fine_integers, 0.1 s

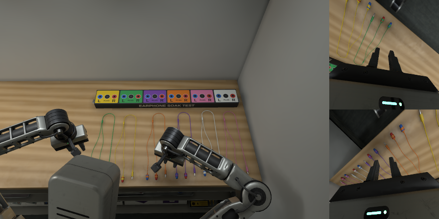R 362 -213 110, 3 -1 -100, 38 93 0, 29. L 378 138 166, 3 1 -100, -39 92 0, 26. Base. Camera 15 -197 977, 57 2 -82, 4 -100 1
36197,-21253,10974,5951,30568,-80,2871,37830,13801,16611,-6199,30475,108,2640,0,0,0

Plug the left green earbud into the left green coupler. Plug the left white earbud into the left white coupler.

36711,-22980,10472,10448,29073,-287,2578,37695,13695,15510,-10941,28880,320,2639,3,0,0
